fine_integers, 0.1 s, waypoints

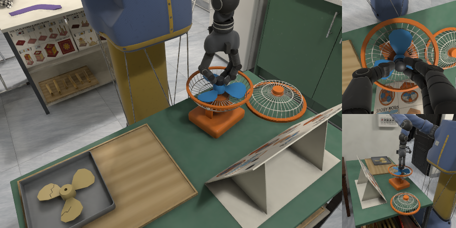R 571 14 202, 1 0 -100, 26 96 0, 19, tips 0 -21 175, 15 20 177, -15 21 178. Camera 1140 -468 755, -64 32 -70, 50 87 -5
57113,1359,20182,4176,31067,60,1884,0,-2078,17496,1517,1999,17738,-1517,2111,17818

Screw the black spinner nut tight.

57129,1357,20209,5671,30835,68,473,0,981,15908,1517,-443,16628,-1517,-631,16630
